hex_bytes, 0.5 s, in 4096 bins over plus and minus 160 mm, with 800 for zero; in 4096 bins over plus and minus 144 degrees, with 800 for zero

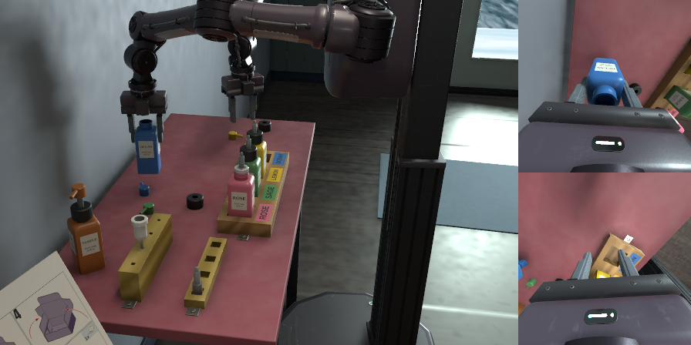R -41 616 1586, 0 100 -1, 91 0 42, 49. L -284 606 1405, 0 100 0, 100 0 5, 57. Base. Camera 762, 0 45 89, 100 -1 0

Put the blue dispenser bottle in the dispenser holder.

DD696BAA98018056488DDBFAD0677580480184B926800800800
